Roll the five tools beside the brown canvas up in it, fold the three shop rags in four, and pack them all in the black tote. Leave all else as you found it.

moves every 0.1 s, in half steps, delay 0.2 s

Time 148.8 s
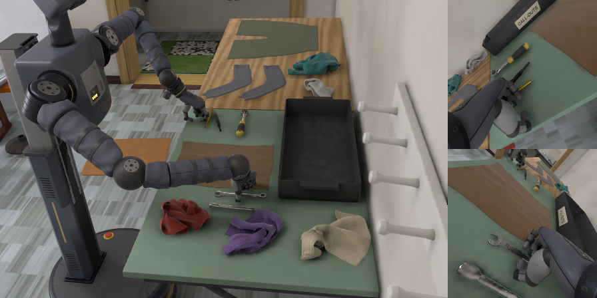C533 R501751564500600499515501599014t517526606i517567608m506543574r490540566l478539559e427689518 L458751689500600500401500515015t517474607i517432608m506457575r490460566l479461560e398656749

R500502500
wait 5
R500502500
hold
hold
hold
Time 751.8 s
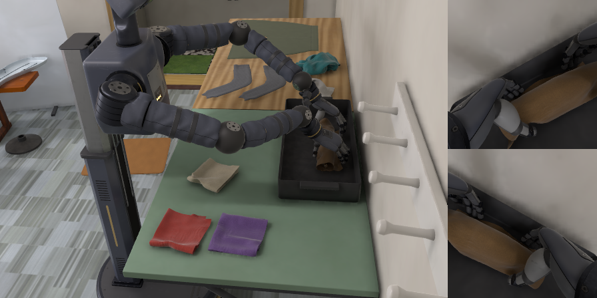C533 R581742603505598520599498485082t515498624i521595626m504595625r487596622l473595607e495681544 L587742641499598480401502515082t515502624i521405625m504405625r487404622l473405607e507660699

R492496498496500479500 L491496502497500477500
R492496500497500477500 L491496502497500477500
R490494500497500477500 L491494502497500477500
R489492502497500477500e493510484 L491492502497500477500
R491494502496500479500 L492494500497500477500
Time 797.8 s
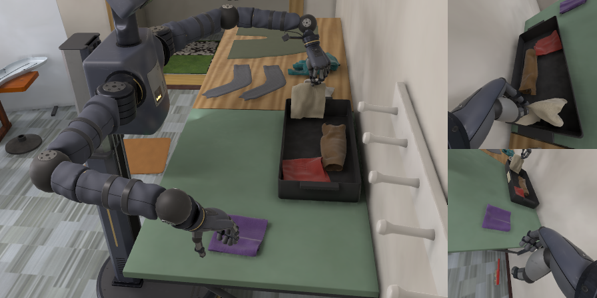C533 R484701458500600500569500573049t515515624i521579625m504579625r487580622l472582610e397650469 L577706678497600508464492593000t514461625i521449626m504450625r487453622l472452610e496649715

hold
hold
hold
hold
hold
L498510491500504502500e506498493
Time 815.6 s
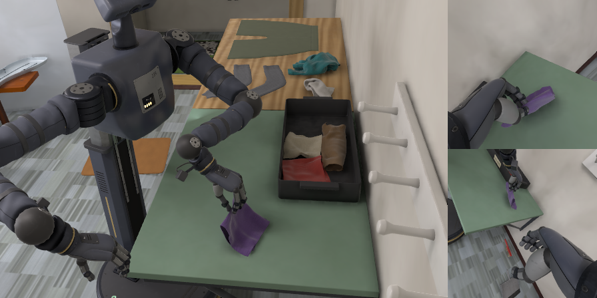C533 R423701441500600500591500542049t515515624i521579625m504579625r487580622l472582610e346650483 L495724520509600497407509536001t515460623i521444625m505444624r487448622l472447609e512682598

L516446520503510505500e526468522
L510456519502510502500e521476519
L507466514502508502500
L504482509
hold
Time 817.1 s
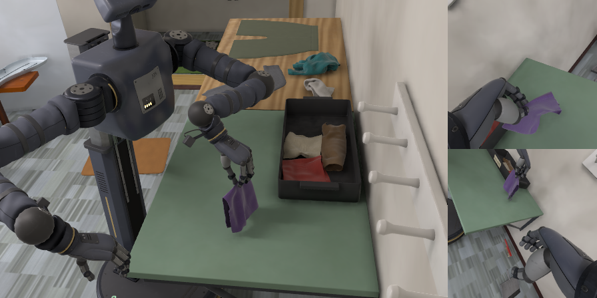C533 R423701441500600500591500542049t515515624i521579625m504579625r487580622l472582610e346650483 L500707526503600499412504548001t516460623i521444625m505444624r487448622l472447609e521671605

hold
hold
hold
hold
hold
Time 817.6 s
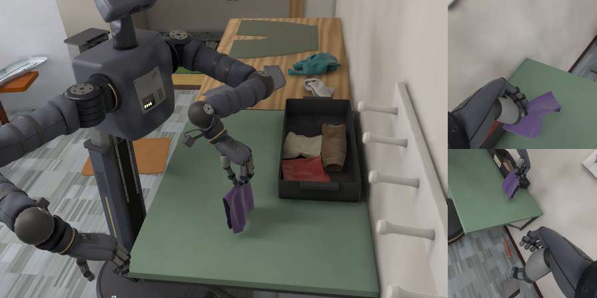C533 R423701441500600500591500542049t515515624i521579625m504579625r487580622l472582610e346650483 L500707526503600499412504548001t516460623i521444625m505444624r487448622l472447609e521671605

hold
hold
hold
hold
hold
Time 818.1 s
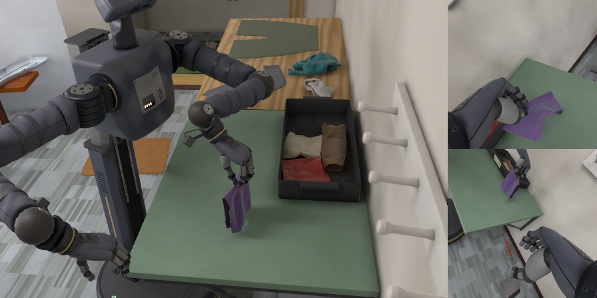C533 R423701441500600500591500542049t515515624i521579625m504579625r487580622l472582610e346650483 L500707526503600499412504548001t516460623i521444625m505444624r487448622l472447609e521671605

hold
hold
hold
hold
hold
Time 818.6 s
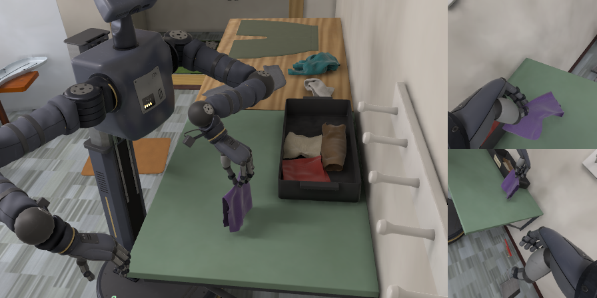C533 R423701441500600500591500542049t515515624i521579625m504579625r487580622l472582610e346650483 L500707526503600499412504548001t516460623i521444625m505444624r487448622l472447609e521671605

hold
hold
hold
hold
hold
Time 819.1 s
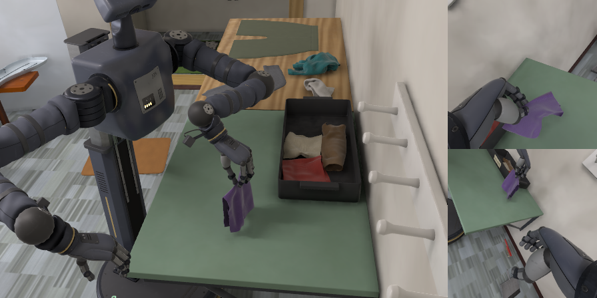C533 R423701441500600500591500542049t515515624i521579625m504579625r487580622l472582610e346650483 L500707526503600499412504548001t516460623i521444625m505444624r487448622l472447609e521671605

hold
hold
hold
hold
hold
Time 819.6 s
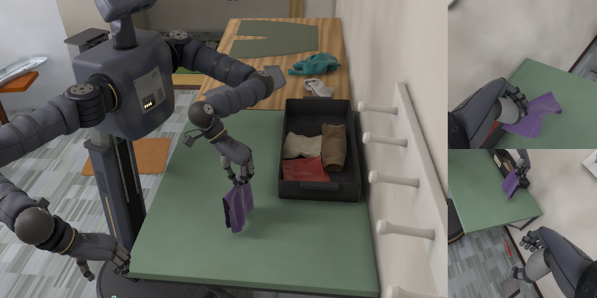C533 R423701441500600500591500542049t515515624i521579625m504579625r487580622l472582610e346650483 L500707526503600499412504548001t516460623i521444625m505444624r487448622l472447609e521671605

hold
hold
hold
hold
hold
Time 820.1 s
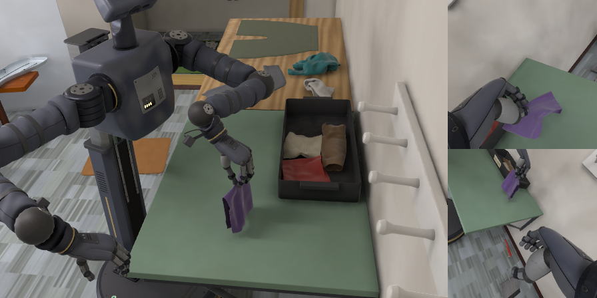C533 R423701441500600500591500542049t515515624i521579625m504579625r487580622l472582610e346650483 L500707526503600499412504548001t516460623i521444625m505444624r487448622l472447609e521671605

hold
hold
L508486518500506502500e516480520
L516472538500512502500e534460544
L527462557502516502500e540460564
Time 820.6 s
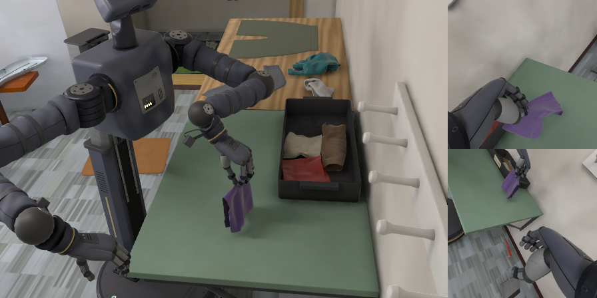C533 R423701441500600500591500542049t515515624i521579625m504579625r487580622l472582610e346650483 L500707526503600499412504548001t516460623i521444625m505444624r487448622l472447609e521671605

L531458568502520502500e538474580
L531458574501522504500e536480591
L529464576501522504500e531482596
L527472577502522502500
L524480579502520500500
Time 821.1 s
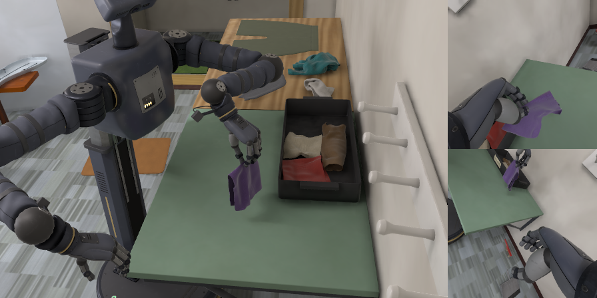C533 R423701441500600500591500542049t515515624i521579625m504579625r487580622l472582610e346650483 L507696543501600499422501563001t516460623i521444625m505444624r487448622l472447609e533662628

L522486580502518500500
L521490582500518502500
L519492584500518502500
L519490586502516500500
L519490586502516500500
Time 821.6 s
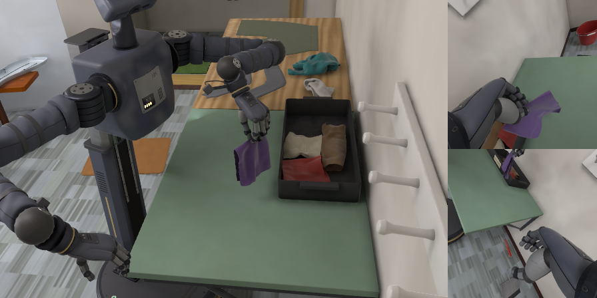C533 R423701441500600500591500542049t515515624i521579625m504579625r487580622l472582610e346650483 L513692562500600499434500575001t516460623i521444625m505444624r487448622l472447609e535661651

L519492586500516500500
L518494588500518500500
L518494588500518500500
L518496588500516500500
L518496588500516500500
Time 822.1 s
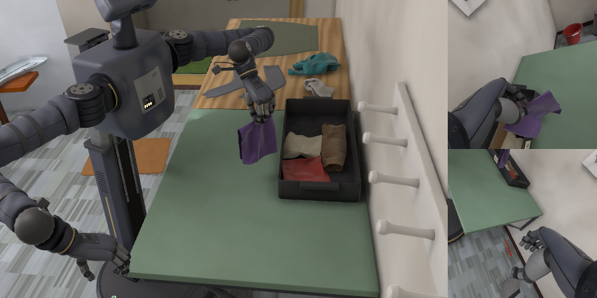C533 R423701441500600500591500542049t515515624i521579625m504579625r487580622l472582610e346650483 L518690585500600500446500584001t516460623i521444625m505444624r487448622l472447609e526659683

L520496588502518500500
L520496588502518500500
L521498586500516500500
L523500587500516500500
L525500587502516500500
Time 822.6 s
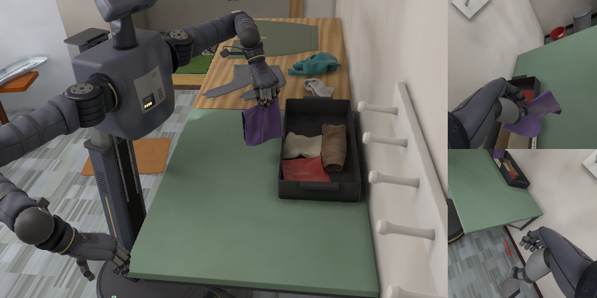C533 R423701441500600500591500542049t515515624i521579625m504579625r487580622l472582610e346650483 L523689609500600500461500592001t516460623i521444625m505444624r487448622l472447609e504653711

L525500587502516500500
L525500587502514500500
L525502587502514500500e442488523
L526502589502516500500e454494515
L525500583502514500500e465498511
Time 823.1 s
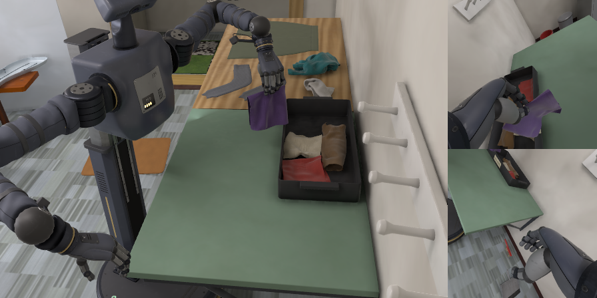C533 R423701441500600500591500542049t515515624i521579625m504579625r487580622l472582610e346650483 L530689635500600500475499597001t517460623i521444625m505444624r487448622l472447609e479644724

L516500550502508500500
L507500516
hold
hold
hold
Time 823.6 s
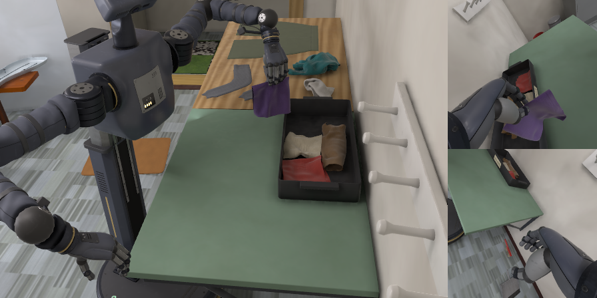C533 R423701441500600500591500542049t515515624i521579625m504579625r487580622l472582610e346650483 L534689649499600501482499598001t517460623i521444625m505444624r487448622l472447609e474644726

L513500537502506500500
L526500573502512500500
L531500584500514500500
L532500582500514500500
L534500579502514500500
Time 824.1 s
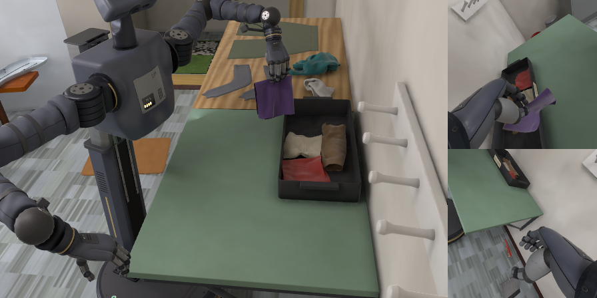C533 R423701441500600500591500542049t515515624i521579625m504579625r487580622l472582610e346650483 L537689657499600502487498599001t517460623i521444625m505444624r487448622l472447609e473643726

L538500573502514500500
L540502570504514501500
L545502569504512501500
L559504570504512501500
L573506569504512499500
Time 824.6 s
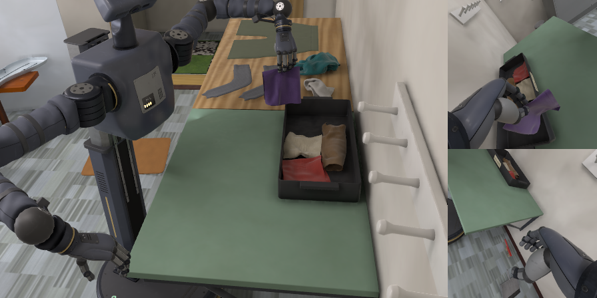C533 R423701441500600500591500542049t515515624i521579625m504579625r487580622l472582610e346650483 L546689678500600503500497600001t517460623i521444625m505444624r487448622l472447609e476644725

L581510560504510499500
L579516549504510499500
L568520527506510499500
L553526501506508499500
L535544469509506498500
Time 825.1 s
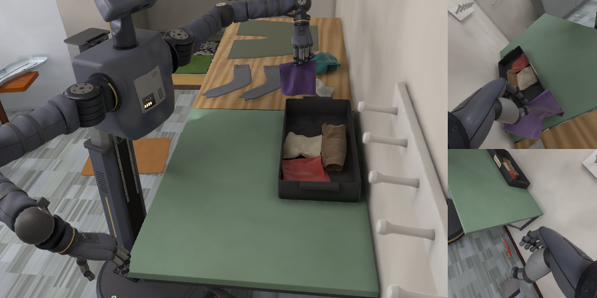C533 R423701441500600500591500542049t515515624i521579625m504579625r487580622l472582610e346650483 L567692696500600505511495599001t517460623i521444625m505444624r487448622l472447609e498650715

L520562445511504496500
L505570438513502499500
L496570442511502498500
L491570445509502498500
L491568445507502497500
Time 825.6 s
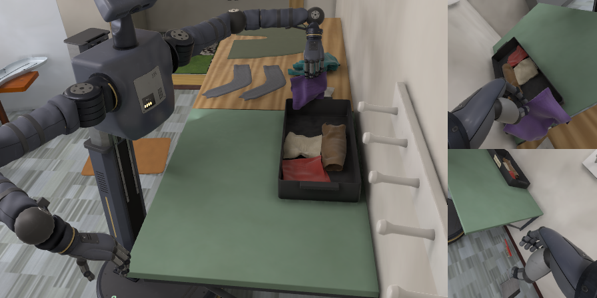C533 R423701441500600500591500542049t515515624i521579625m504579625r487580622l472582610e346650483 L574707685501599514515486598001t517460623i521444625m505444624r487448622l472447609e503654711

L490566443507502497500
L488566438509502498500
L489564436511502498500
L488560438509504498500
L490554441509504498500e521512480
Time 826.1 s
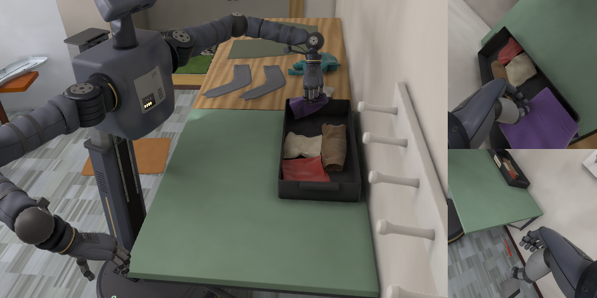C533 R423701441500600500591500542049t515515624i521579625m504579625r487580622l472582610e346650483 L571723671503598521517479596001t517460623i521444625m505444624r487448622l472447609e505656710

L491546445509502498500
L491534453507502497500
L491526465504502499500
L495514483
L499504496
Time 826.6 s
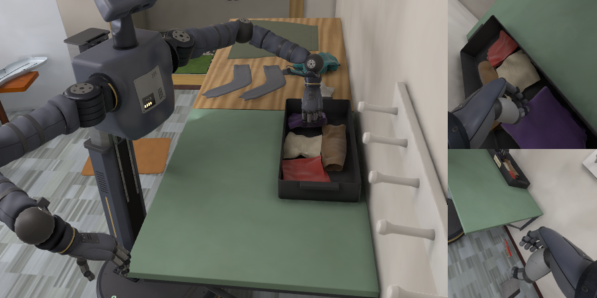C533 R423701441500600500591500542049t515515624i521579625m504579625r487580622l472582610e346650483 L568738656506595530519470593001t517460624i521444625m505444624r487448622l472447609e511661704

hold
hold
L501508494
L500518490502500498500
L499522487506500499500
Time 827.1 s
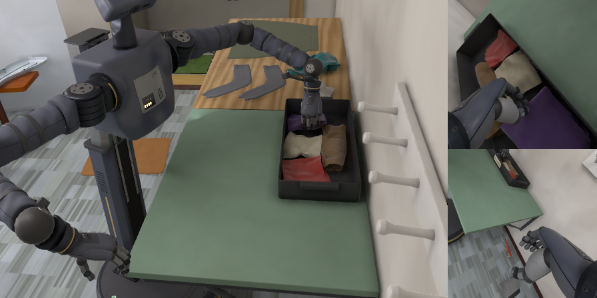C533 R423701441500600500591500542049t515515624i521579625m504579625r487580622l472582610e346650483 L568739654506595530519469593001t517460624i521444625m505444624r487448622l472447609e512661703

L499518487506500499500
L500510492502500498500
hold
hold
hold
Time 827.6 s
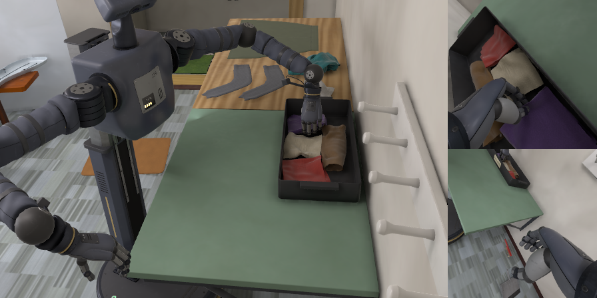C533 R423701441500600500591500542049t515515624i521579625m504579625r487580622l472582610e346650483 L568743651507594533519466592001t517460623i521444625m505444624r487448622l472447609e513663701

L499498496496500501500t499493498l500499500
L498494491489500502500t499499499i500501499m500499500r500496500l500495500
L496490489485500503500t498512501i500490501m499489501r500485500l500486501
L495484487483500505500t498507501i500495501m499495501r500491500l500492500
L494476489481498504500t499514501i500488501m500490501r501491500l501488500
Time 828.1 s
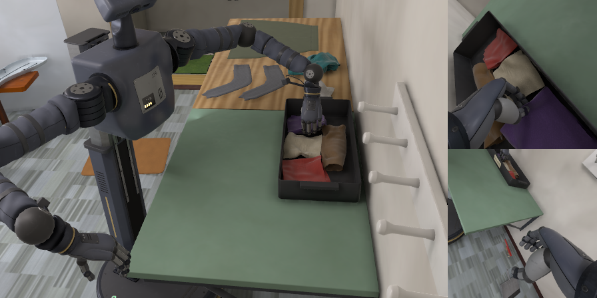C533 R423701441500600500591500542049t515515624i521579625m504579625r487580622l472582610e346650483 L568742650506596528519471594003t516461624i521443625m504443624r487446621l472444609e513663701

L496468491483496503500t500504500i500497500m500498500r500497500l501496500
L495464495487496501500t500510500i500491500m500491500r500489500l501490500
L494462499491498502500t500502500i500499500m500498500r500496500l500498500
L494460501493496503500t500507500i500493500m500493500r500492500l500492500
L493458503494496501500t500502500i500498500m500498500r500498500l500498500
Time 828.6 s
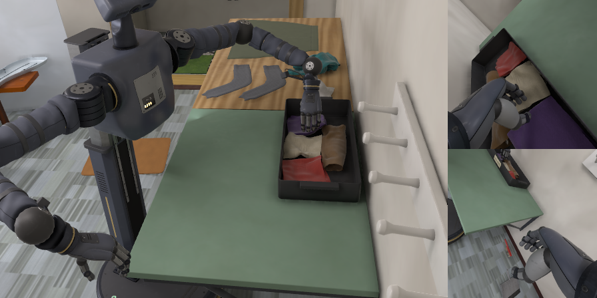C533 R423701441500600500591500542049t515515624i521579625m504579625r487580622l472582610e346650483 L566734647503599514518486597031t515476625i521430626m504430626r487429622l473428610e510661705

L491458504494496501500t500505500i500495500m500495500r500495500l500495500
L491460504496496501500t500502500i500498500m500498500r500498500l500498499
L491460504496496501500t500504500i500497500m500497500r500497500l500497500
L489458506496496501500l500498500
L489460506496498501500m500498500l500498500
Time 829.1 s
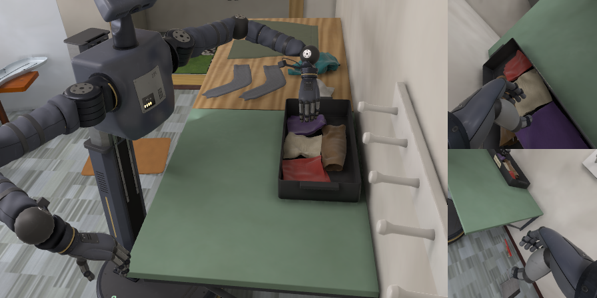C533 R423701441500600500591500542049t515515624i521579625m504579625r487580622l472582610e346650483 L564724648502600509514491599040t515480624i521425626m504425626r487425622l473423609e507658709

L491464506496498501500r500499500
L492472507
L495478505498498502500
L497488504
hold
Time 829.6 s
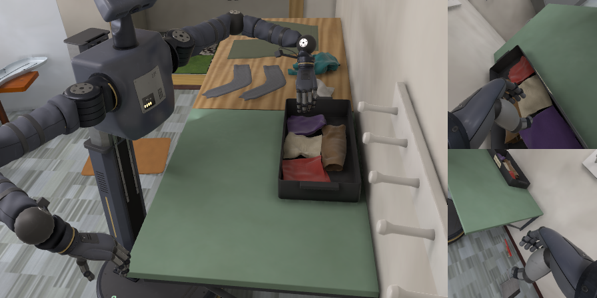C533 R423701441500600500591500542049t515515624i521579625m504579625r487580622l472582610e346650483 L561714649501600506512494599044t515483625i521424626m504423626r487423622l473421609e503654712

hold
hold
L487496477500496500500t500502500i500498500m500498500r500498500l500498500
L469488453498490500500t500503500i500497500m500497500r500497500l500497500
L455482433498486500500t500505500i500495500m500496500r500496500l500496500
L448480419498484500500t501503500i500497500m500498500l500498500
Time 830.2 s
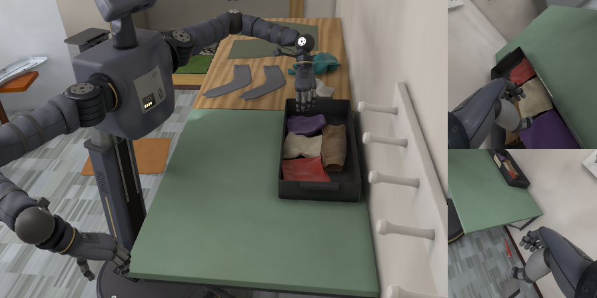C533 R423701441500600500591500542049t515515624i521579625m504579625r487580622l472582610e346650483 L559713646500600505510495599046t515484625i521423626m504422626r487422622l473420609e502654713

L443480412496484499500t501505500i500495500m500495500r500495500l500495500
L443482412496484499500t500503500m500497500r500497500l500497500
L442486414496484501500t500506500i500494500m500494500r500495500l500495500
L441488414496482501500t500504500i500497500m500497500
L441492414496482499500t500506500i500495500m500495500r500494500l500496499
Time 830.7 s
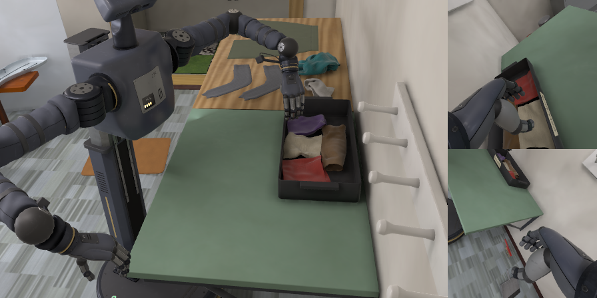C533 R423701441500600500591500542049t515515624i521579625m504579625r487580622l472582610e346650483 L545708624501600503495497600058t515490625i521416626m504416626r487416622l472414609e502654713

L440494416496484499500i500496500m500496500l500497499e538510465
L440498416498488502500t500505500i500495499m500494500r500495500l500496498
L440500416498490502500t500505500i500495499m500495500r500496500l500495498
L438502415500490500500t500505500i500495500m500495500r500495500l500495498
L439500413500490500500t500504500i500496500m500496500r500496500l500495498
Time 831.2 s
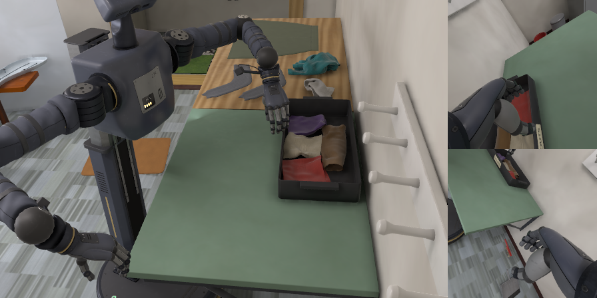C533 R423701441500600500591500542049t515515624i521579625m504579625r487580622l472582610e346650483 L529706601500600501482500598074t515497625i521409626m504409626r487408622l473409608e511657705

L439502413500492500500t500504500i500496500m500496500r500496500l500495498
L438502415500492500500t500505500i500496500m500495500r500495500l500496498
L436502417500490500500t500504500i500496500r500495500l500496498
L436504417498490500500t500504500i500496500m500496500r500495500l499496498e537526381
L436504417498492500500t500503500i500497500m501496500r500496500l499496498e528522377
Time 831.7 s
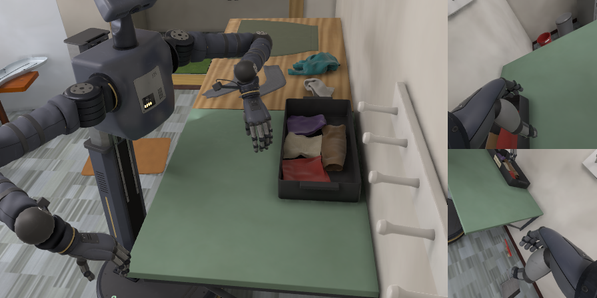C533 R423701441500600500591500542049t515515624i521579625m504579625r487580622l472582610e346650483 L512707577501600501473499596089t515505625i521401626m503401626r487401622l473402606e526666681

L436506417500492500500t500504499i500496499m501495500r500496500l499496498e519524373
L440506424500492500500e505522378
L447506434500492500500t500503499i500497499m500497499r500497500l500498499e498516393
L456506446
L467504460500496500500
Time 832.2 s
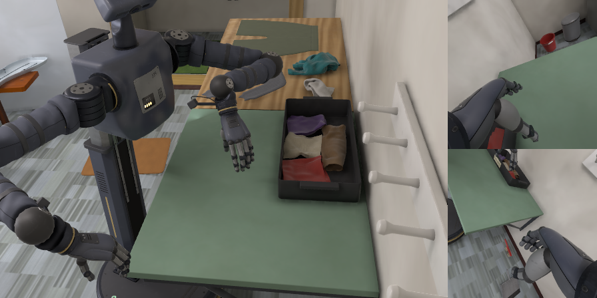C533 R423701441500600500591500542049t515515624i521579625m504579625r487580622l472582610e346650483 L495708556501600501466500594096t515510624i522395625m504395626r487395622l472397603e532672648

L482502480
hold
L500500502
hold
hold
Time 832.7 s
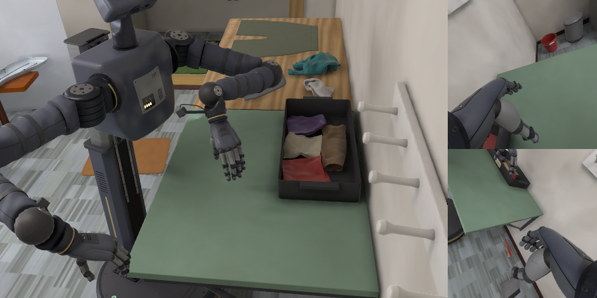C533 R423701441500600500591500542049t515515624i521579625m504579625r487580622l472582610e346650483 L489709549501600501463499593096t515512623i522394624m504394625r487393622l472396603e531674633

hold
hold
hold
hold
hold
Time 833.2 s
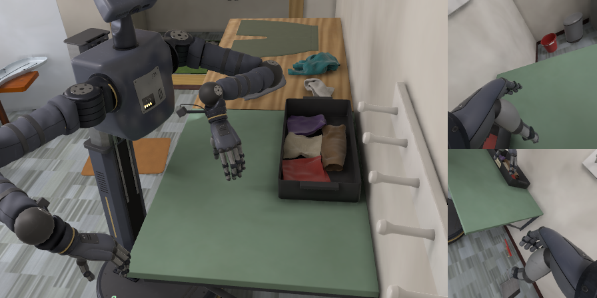C533 R423701441500600500591500542049t515515624i521579625m504579625r487580622l472582610e346650483 L489709549501600501463500593096t515512623i522394624m504394625r487393622l472396603e531674633

hold
hold
hold
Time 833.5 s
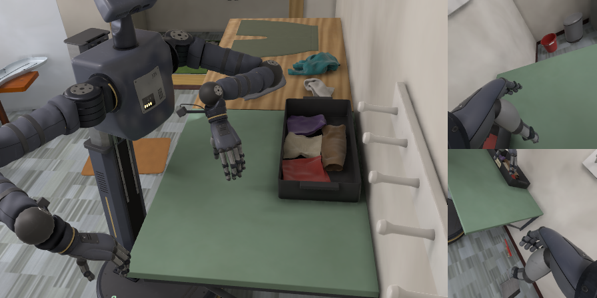C533 R423701441500600500591500542049t515515624i521579625m504579625r487580622l472582610e346650483 L489709549500600501463500593096t515512623i522394624m504394625r487393622l472396603e531674633

hold
hold
hold
hold
hold
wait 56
done
